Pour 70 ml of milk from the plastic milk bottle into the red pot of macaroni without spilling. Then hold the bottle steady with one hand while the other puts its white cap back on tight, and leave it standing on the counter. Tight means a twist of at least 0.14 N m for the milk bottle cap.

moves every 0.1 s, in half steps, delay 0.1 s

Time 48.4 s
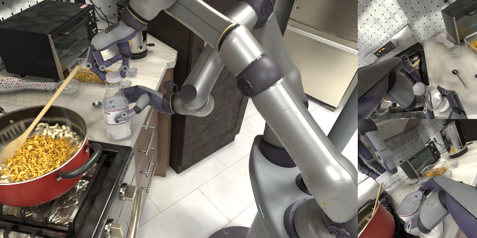C539 R458620404413535465463500593066t517506637i526589638m505590638r485588634 L459588404498600500599502514034t516476637i524427638m506425638r489472571

L504506500502508506500
Rt500517499m500493499 L502502498500506504500
Rt500512499i500493499m500494499 L500502500500502502500
Rt500508500i500496500m500496500r500499500
Rt499505500i500498500m500497500
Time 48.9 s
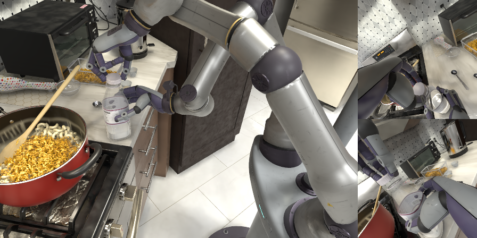C539 R458620404413535465463500593062t517509637i526587638m505588638r485587633 L459589404495600501599505511034t516476637i524427638m505425638r489472571

Rt500504500i500499500m500498500
Rt500503500
Rt500503500i500499500
Rt500502500r500500501
Ri501500500m500499500
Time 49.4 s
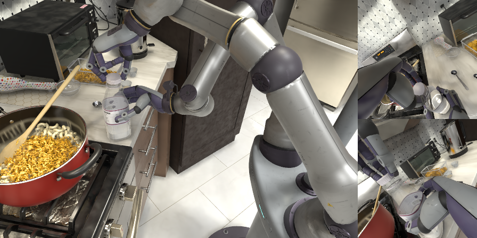C539 R458620404413535465463500593065t517507637i526588638m506588638r485587634 L459589405495600501599505511034t516476637i524427638m505425638r489472571

Rr500499500
Rt500504500
Rt500505500i500498500m500497499
Rt500507500
hold
